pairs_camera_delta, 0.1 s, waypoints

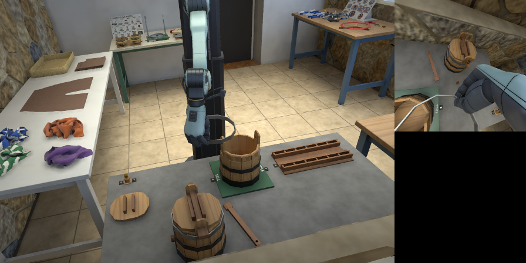R 36 35 1106, 30 54 78, -37 82 -43, 0, tips 19 45 149, 25 64 150, 5 64 149, -16 62 145. Base. Camera 935, -8 -83 -56

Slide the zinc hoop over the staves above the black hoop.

position x=+55 y=-1 z=+2 rotation rx=+0.5 ry=-2.5 rz=-1.7 thumb thumb_x=+5 thumb_y=+31 thumb_z=-14 index index_x=+1 index_y=-18 index_z=-8 middle middle_x=+1 middle_y=-5 middle_z=-2 ring ring_x=+0 ring_y=-1 ring_z=+0 | base forward=-1 left=+0 turn_left=-0.1
